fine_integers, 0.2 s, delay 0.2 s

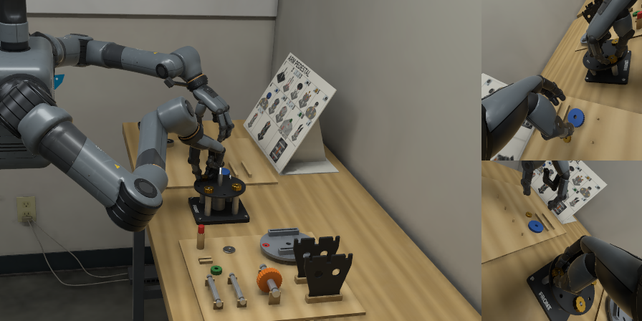R 506 19 954, 0 2 -100, 90 43 1, 14, tips 15 30 123, 25 61 125, 6 59 124, -14 43 56. L 557 205 995, 0 0 -100, -78 63 0, 50, tips 17 -14 123, 27 -80 125, 6 -80 125, -13 -40 66. Base. Camera 172 -1664 1723, 23 89 -39, 97 -22 6
50623,1873,95438,-16697,-26458,-322,1385,1494,2950,12337,2477,6111,12498,560,5861,12351,-1357,4301,5642,55687,20497,99480,-13491,28328,-5,4960,1722,-1402,12316,2658,-8028,12510,560,-7995,12454,-1310,-4015,6636,0,0,0

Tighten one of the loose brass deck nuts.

50555,2048,95557,-16848,-26424,-149,1798,1512,2696,12355,2482,6375,12512,560,6056,12343,-1349,4311,5645,55730,20565,99446,-13494,28333,-17,5024,1720,-1380,12315,2707,-8030,12509,560,-8046,12451,-1312,-4014,6647,-10,0,5
